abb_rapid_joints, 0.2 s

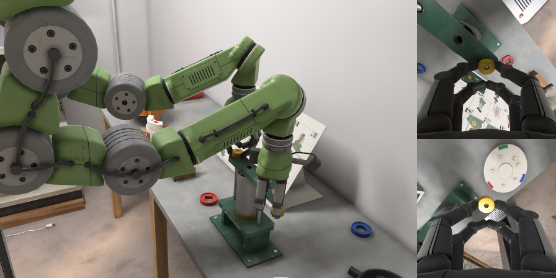R joints 3 -25 86 49 125 141 -104, 475 -222 231, 0 0 -100, -69 -72 0, 23, tips 19 -19 146, 18 20 147, -18 6 141, -18 -6 142. L joints -22 14 44 57 114 155 85, 539 11 245, -1 -1 -100, -63 78 0, 23, tips 19 19 147, 18 -20 146, -18 -6 142, -18 5 142. Torso joints 813. Base. Camera 23 -776 756, 42 78 -46, 89 -46 2
T_ROB_R: MoveAbsJ [3.4,-24.9,85.6,48.7,125.4,140.8,-104.1], vmax, fine, tool0;
T_ROB_R: g_MoveTo 23.1;
T_ROB_R: Set_thumb [18.8,-19.3,146.3];
T_ROB_R: Set_index [18.4,19.8,146.5];
T_ROB_R: Set_middle [-18.4,5.6,141.3];
T_ROB_R: Set_ring [-18.4,-5.8,141.5];
T_ROB_L: MoveAbsJ [-21.8,14.2,44.4,56.6,114.4,155.2,84.9], vmax, fine, tool0;
T_ROB_L: g_MoveTo 23.4;
T_ROB_L: Set_thumb [18.9,19.2,146.6];
T_ROB_L: Set_index [18.4,-20.3,146.5];
T_ROB_L: Set_middle [-18.4,-6.0,141.6];
T_ROB_L: Set_ring [-18.4,5.5,141.6];
Set_torso [813.4];
Set_base [0.0,0.0,0.0];

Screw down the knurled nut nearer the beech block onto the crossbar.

T_ROB_R: MoveAbsJ [3.4,-24.7,85.5,48.6,125.4,140.8,-104.1], vmax, fine, tool0;
T_ROB_R: g_MoveTo 8.3;
T_ROB_R: Set_thumb [18.7,-1.7,139.4];
T_ROB_R: Set_index [17.4,-5.6,136.3];
T_ROB_R: Set_middle [-18.4,-4.0,136.7];
T_ROB_R: Set_ring [-18.4,3.1,137.5];
T_ROB_L: MoveAbsJ [-22.5,14.6,47.3,51.5,118.8,150.0,61.5], vmax, fine, tool0;
T_ROB_L: g_MoveTo 8.4;
T_ROB_L: Set_thumb [18.6,1.0,139.5];
T_ROB_L: Set_index [18.4,5.4,136.2];
T_ROB_L: Set_middle [-18.4,2.6,137.1];
T_ROB_L: Set_ring [-18.4,-3.9,137.2];
Set_base [0.0,0.1,0.0];
